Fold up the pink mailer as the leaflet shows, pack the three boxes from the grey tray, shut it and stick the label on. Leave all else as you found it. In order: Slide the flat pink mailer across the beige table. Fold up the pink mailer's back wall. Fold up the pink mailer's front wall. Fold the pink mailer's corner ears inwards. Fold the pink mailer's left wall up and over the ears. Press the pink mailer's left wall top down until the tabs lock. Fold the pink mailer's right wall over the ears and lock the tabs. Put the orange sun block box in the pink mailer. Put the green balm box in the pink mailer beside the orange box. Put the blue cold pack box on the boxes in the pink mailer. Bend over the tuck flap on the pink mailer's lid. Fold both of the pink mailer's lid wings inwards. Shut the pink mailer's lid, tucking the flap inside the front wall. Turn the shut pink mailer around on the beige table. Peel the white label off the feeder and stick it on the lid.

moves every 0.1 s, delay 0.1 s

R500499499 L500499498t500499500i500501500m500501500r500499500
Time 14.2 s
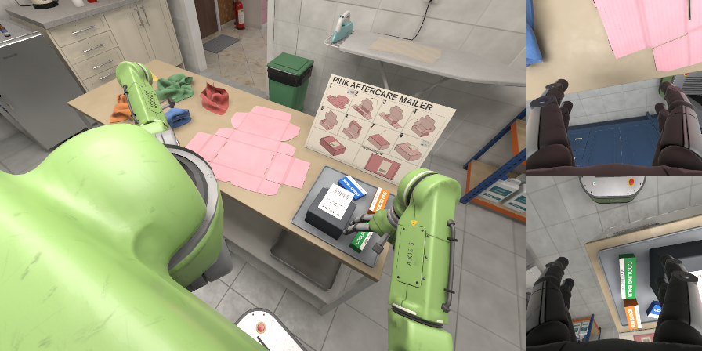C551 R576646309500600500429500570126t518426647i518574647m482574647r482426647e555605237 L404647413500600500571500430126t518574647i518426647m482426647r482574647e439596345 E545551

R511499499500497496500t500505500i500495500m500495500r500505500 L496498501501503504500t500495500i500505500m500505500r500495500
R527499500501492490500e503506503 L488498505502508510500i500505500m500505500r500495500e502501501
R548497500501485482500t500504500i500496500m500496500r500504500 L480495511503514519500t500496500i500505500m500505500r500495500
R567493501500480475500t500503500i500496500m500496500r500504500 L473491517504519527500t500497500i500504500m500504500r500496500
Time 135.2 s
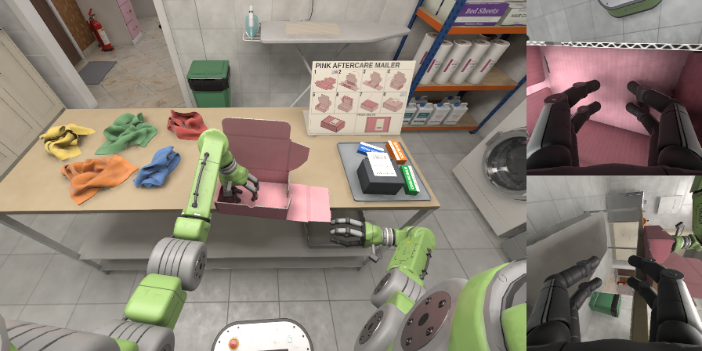C551 R561684336406525521476403506040t519472647i518528647m482528647r482472647e574633273 L485664361529596497405530510038t518526646i518472647m482472647r482527646e456619288 E497552

R468497502 Lt499507503
R481498501 Lt499508503r500505502
hold
Lt500509502
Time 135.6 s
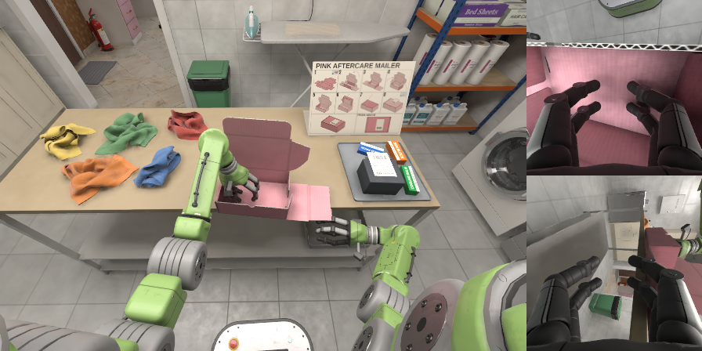C551 R551684337406526522475403506040t519472647i518528647m482528647r482472647e566636269 L486664361530595497405530510038t518526646i518472647m482472647r482527646e457619288 E497552

Lt500509502
Lt500510502
hold
hold
Lt500510502
R499499500 Lt500511502
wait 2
R499497500500500499500
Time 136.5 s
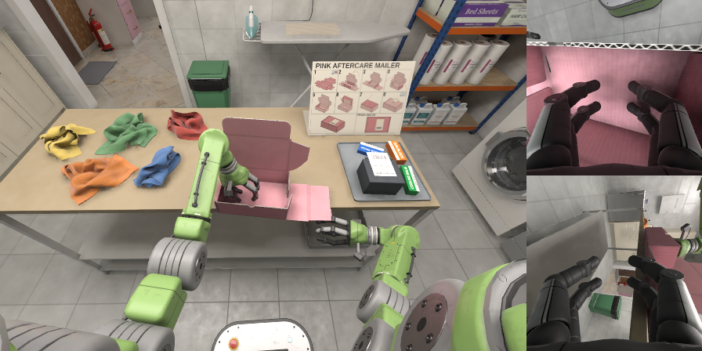C551 R551684336406526522475403506040t519472647i518528647m482528647r482472647e566636269 L485664361530595497405530510039t518527646i518472647m482472647r482528647e457619288 E497552

R498485501500500497500 Lt500511502
R497471503499499494500
R496464504498499492500 Lt499512502
R495463504499498492500m500501499
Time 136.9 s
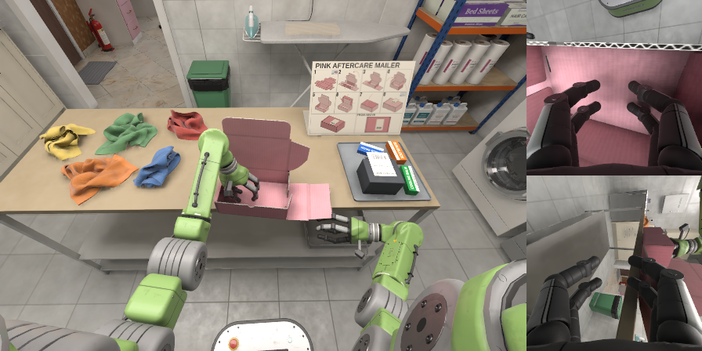C551 R551678337407530522471405507040t519472647i518528647m482527647r482472647e563634266 L485664361530595497405530510039t519527646i518472647m482472647r482529647e456619288 E497552

R492464505501497491500
R488466505504496489500
R484468506507495488500m500503500
R483471507509494488500 Lr500503501
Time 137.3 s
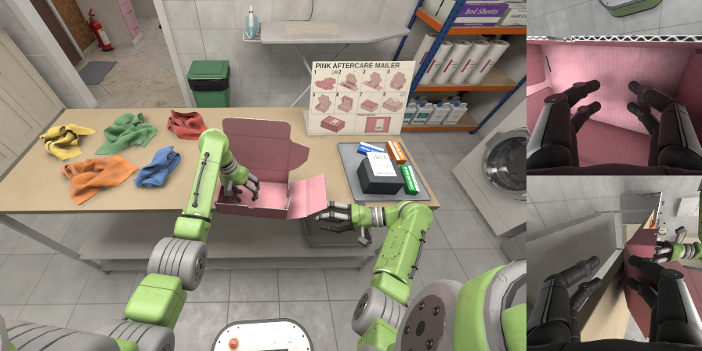C551 R548663339412543519456410504040t519472647i518528647m482526646r482472647e560630264 L486664361530595497405530510039t518527646i518472647m482472647r482529647e457619288 E497552

R485477512509494490500m500504501
R487483518508494493500
R488486525504496496500
R486487528498500498500 Lr500502501
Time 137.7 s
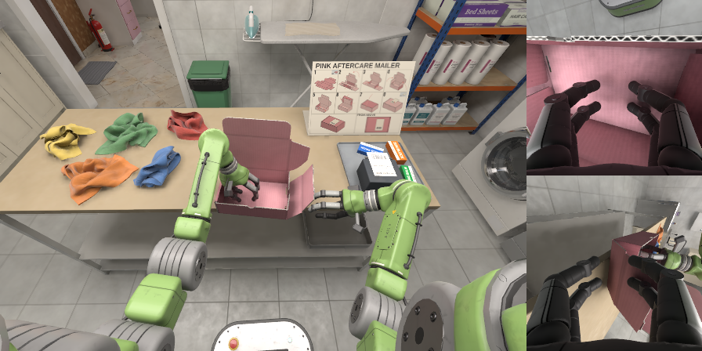C551 R542652345418555518443419488040t519472647i518528647m482528646r482472647e559628268 L486664361530595497405530510040t518527646i518472647m482472647r482529647e457619288 E497552

R481487527492502498500
R476487523489503497500 Lt499511502
R471488517488504495500
R468492511489503493500
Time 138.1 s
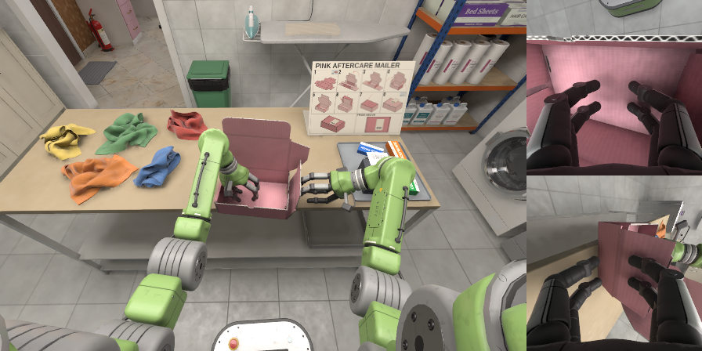C551 R533647356421559513440420499040t519472647i518528647m482529646r482472647e558624277 L486664361530595497405530510040t518527646i518472647m482472647r482529647e457619288 E497552

R470497507492501488500
R474501504496498484500m500501501
R480503502498498482500 Lt500510502
R486505501498499481500 Lr500501501
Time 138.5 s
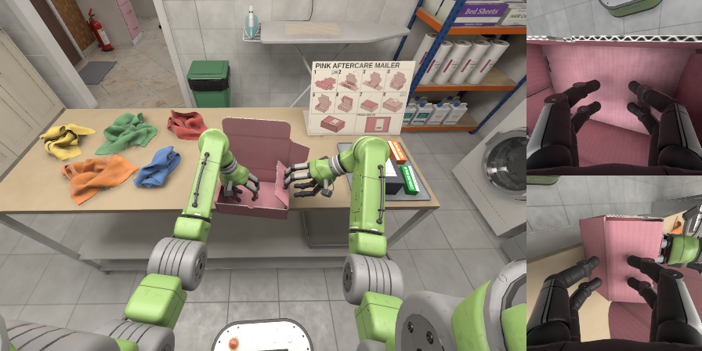C551 R522647358433574506426433507038t519472647i518527646m482527646r482472647e553620281 L485664361530595497405530510040t518527646i518472647m482472647r482529647e457619288 E497552

R491510501498500481500i500502500
R493515500498500481500i500501500
R494515500499500481500
R495514500499500480500 Lt499510501
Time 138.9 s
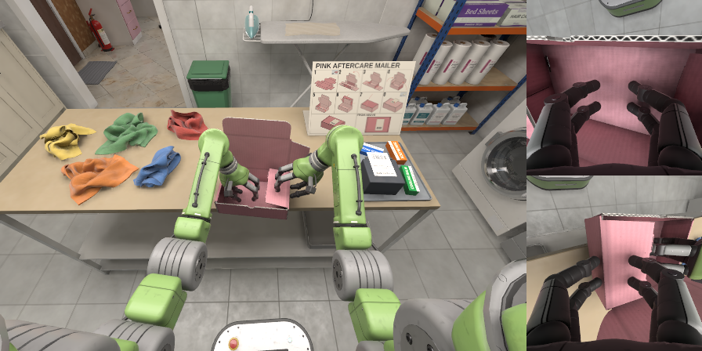C551 R520650359453588504412453508040t519472647i518528647m482529647r482472647e549619283 L486664361530595497405530510039t519527646i518472647m482472647r482528647e457619288 E497552

R495515500498499480500
R495516500498500480500i500499500m500499500
R496518499498500481500m500499499
R496519499498500482500m500498499 Lt500510502
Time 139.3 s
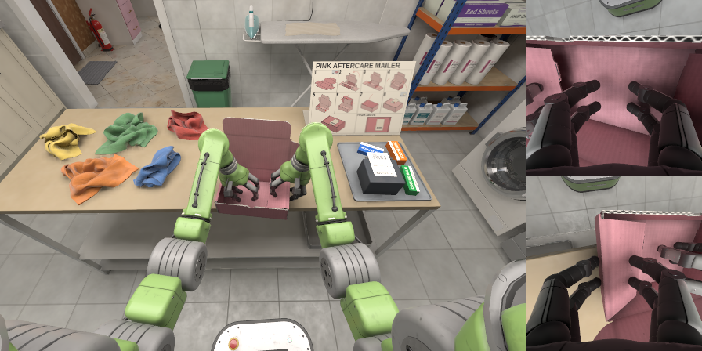C551 R518656359479598502403479509041t519472647i518529646m482530647r482472647e543618285 L486664361530595498405530510040t518527646i518472647m482472647r482528646e457619288 E497552

R498513500499500488500
R499506500
Rr500501499
Rr500502499 Lt500509503
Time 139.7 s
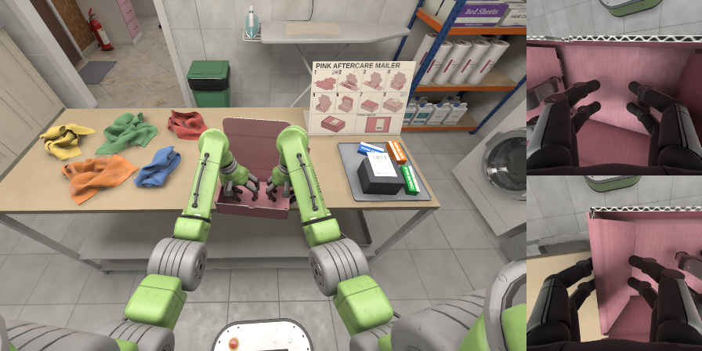C551 R518661359497600500400497509041t519472647i518528646m482528646r482471647e539619287 L486664361530595498405530510039t518527646i518472647m482472647r482528646e457619288 E497552

R501502499t500507498i500491498m500491498r500510497
R504502500500500498500t500521493i500471490m500472490r500529490
R507501501500500497500t500533485i500456477m500457477r500545477 Lr500503501
R505499501500500498500t500532483i500459475m500460476r500545473
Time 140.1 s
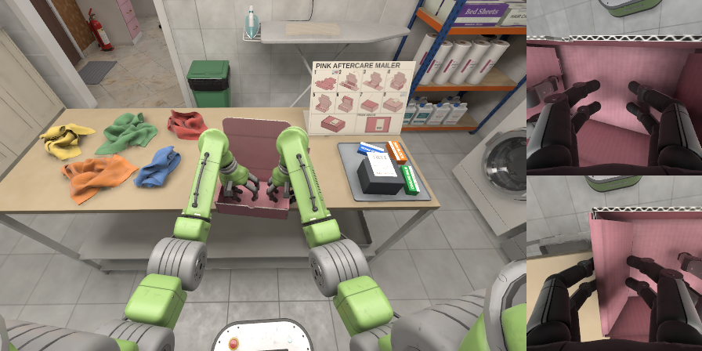C551 R519662359499600500400499509019t519480645i518515643m482514643r482480644e539619287 L485664361530595497405530510039t518527646i518472647m482472647r482528647e457619288 E497552

R502498501t500527485i500469482m500470483r500540476
R499497500t500527486i500473485m500474486r500538476
R500497500m500473486 Lt500508502
R500497500i500472483m500472484 L500508497
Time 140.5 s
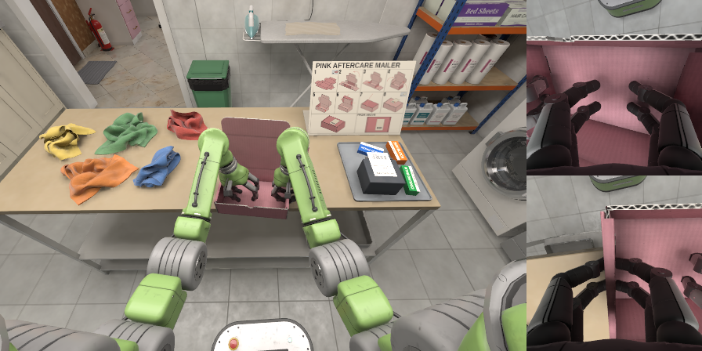C551 R521663358501600500400501509003t519488642i518507640m482506639r482488642e539619286 L485664361530596497405530510040t518528646i518472647m482472647r482528647e457618288 E497552

R501498500i500471482
R501498500e501502501
R502499500t500525484m500471482r500537474e501502501
R501500500e500502502 Lt500508502
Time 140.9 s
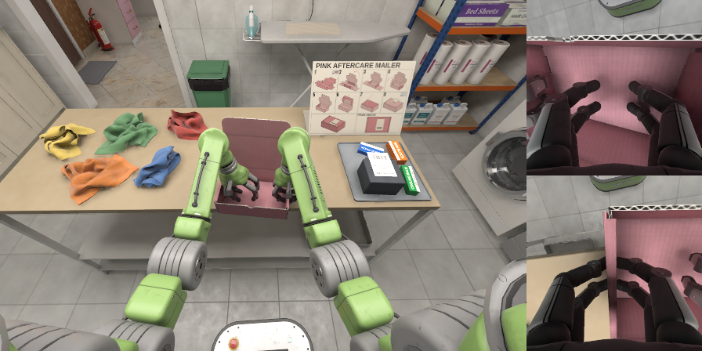C551 R521662359500600500400500509003t519489643i518508641m482507641r482489643e540619286 L486663361530595497405530510040t518528646i518472647m482472647r482528647e457618288 E497552

R501501500 Lt500508502
R501503500 Lr500503500
R501504500 Lt500507502
hold
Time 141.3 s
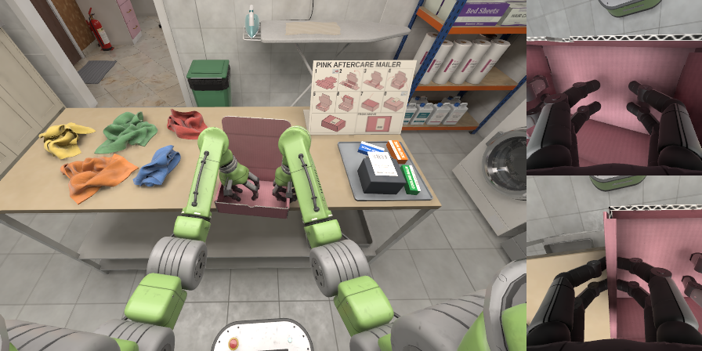C551 R521662359500600501400500509003t519489643i518508641m482507641r482489643e540619287 L486663361530595497405530510040t518528646i518472647m482472647r482528647e457618288 E497552

hold
L500490498t500497501i500505500m500505500r500496500
L500472497t500496500r500495500
L499453499500498498500t500493499i500505500m500505500
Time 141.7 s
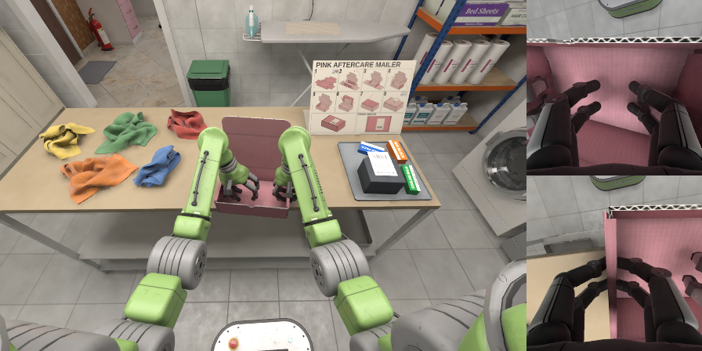C551 R522662359500600501400500509003t519489643i518508641m482507641r482489643e540619287 L486662361530595496405530510040t518529647i518473647m482473647r482529647e457617288 E497552

L495449498499496497500t500493499i500505500m500505500r500495500
Rt500525484m500471483r500537473 L488457498497492494500t500495500i500505500m500505500r500495500
L481470498495488490500t500495500i500505500m500505500r500495500
L478481498494486488500t500496500i500505500m500505500r500495500
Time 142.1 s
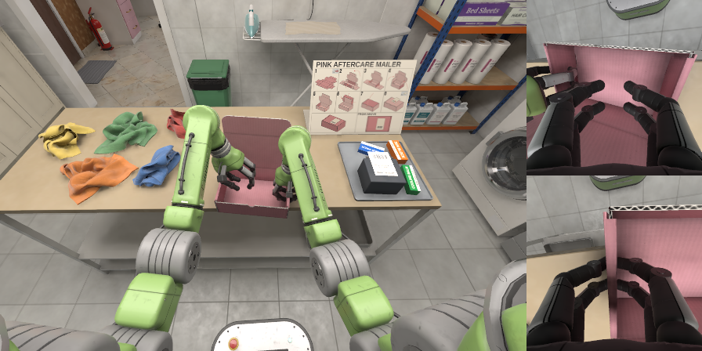C551 R521661359500600501400500509003t519489643i518508641m482507641r482489643e540619286 L483643360535594497406535504025t518520646i518479647m482479647r482522647e455608288 E497552

R502504499 L477487497494486488500t500495500i500505500m500505500r500495500
R506502503499499500500 L477490497494486489500t500495500i500505500m500505500r500495500
R512501509 L478491497494486489500t500495500i500505500m500505500r500495500
R518501516500498500500 L479492497494485488500t500495500i500505500m500505500r500495500
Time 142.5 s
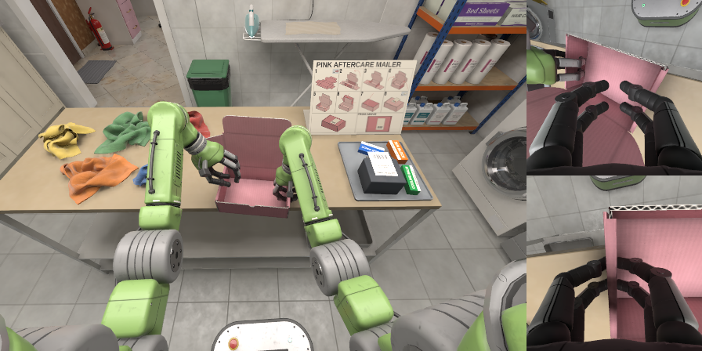C551 R523661360500600500400500508003t519489643i518508641m482507641r482489643e540619287 L474636359551586499415550481013t518514646i518485647m482485647r482516647e448604286 E497552

R523501520500498500500 L479492497494485488500t500495500i500505500m500505500r500495500
R525500521500498500500i500471483m500472484r500538473 L478492496494486489500t500495500i500505500m500505500r500495500
R525500522500498500500 L478492496494486489500t500495500i500505500m500505500r500495500
R526500523501498500500t499526483r500538472 L479492496494486489500i500505500m500505500r500495500
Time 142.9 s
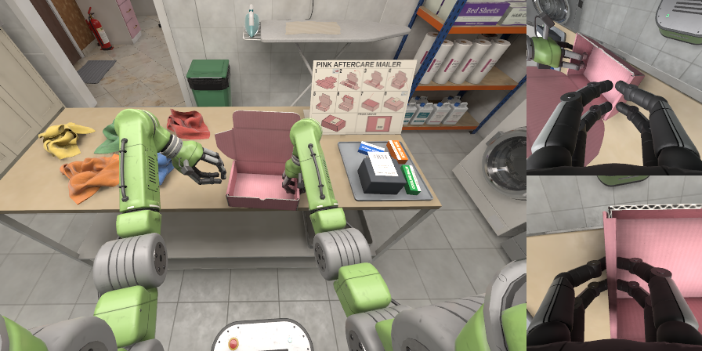C551 R532661369500600500400500505003t519489643i518508641m482508641r482489643e543617296 L464632358566575505433561457000t518507647i518492647m482491647r482509647e440603281 E497552

R526500524501497500500 L479492497495486489500t500499499i500502499m500502499r500498499
R525500523 L479492496495486489500t500494497i500510495m500509496r500491496
R526500523500498500500 L479492496494485488500t500495498i500507497m500506497r500494497
R526500523500498500500 L479492496494485488500r500495498
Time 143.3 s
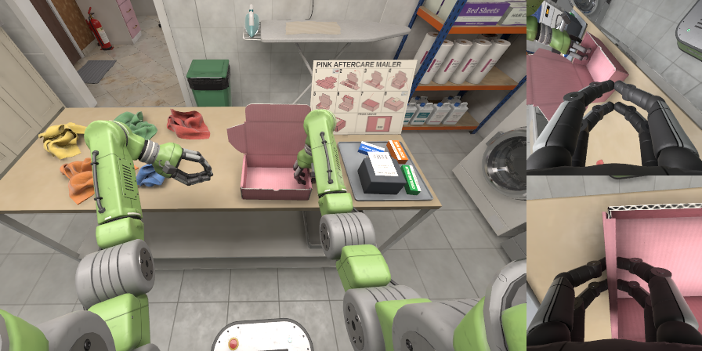C551 R542661378500600500400500502003t518489643i518508641m482508641r482489643e546614302 L456629357574565514453566442000t518506646i518493647m482494646r482507646e437603278 E497552

R526500523501498500500 L479492496495486489500m500505498
R525500523501497500500 L479492496495486489500
R524500521 L480492496494486489500
R515500513501499499500 L480492496494486488500t500496498
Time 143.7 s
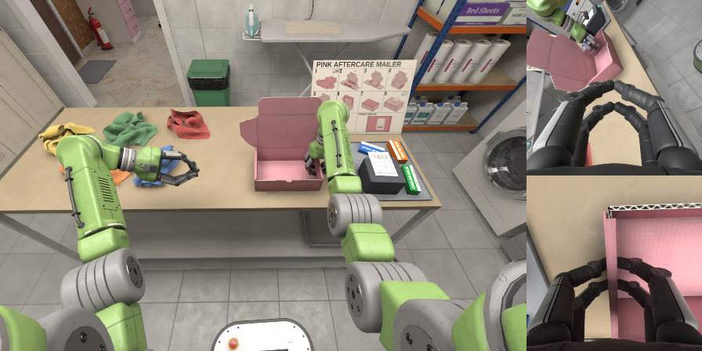C551 R552661388499600500400499498003t518489643i518508641m482508641r482489643e551608312 L447625356580554526478567429000t518505647i518493647m482494646r482507646e434603273 E497552

R506500504 L479492496495485488500
L479492496495485489500t500497498i500506497
L479492495495486489500m500504498
R500500499500500500500 L480492496495486489500r500496498
